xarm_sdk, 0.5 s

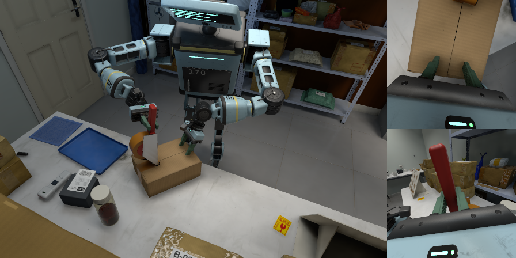R 615 -165 1086, 81 59 -1, 58 -80 17, 22. L 519 -53 879, 25 -35 -90, -81 -59 0, 57. Base. Camera 1315 74 1729, -74 -8 -67, -13 99 2
right.set_servo_cartesian([615.3, -165.5, 1086.3, 92.0, -80.4, 124.1])
right.set_gripper_position(169)
left.set_servo_cartesian([518.7, -52.6, 879.4, -180.0, -25.4, -53.7])
left.set_gripper_position(437)
base.move(0.0, 0.0, 0.0)

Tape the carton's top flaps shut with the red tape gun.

right.set_servo_cartesian([591.2, -131.9, 1083.1, 91.9, -77.7, 124.3])
right.set_gripper_position(0)
left.set_servo_cartesian([519.4, -50.7, 874.2, -180.1, -25.0, -53.6])
left.set_gripper_position(436)
base.move(0.1, 0.2, 0.0)
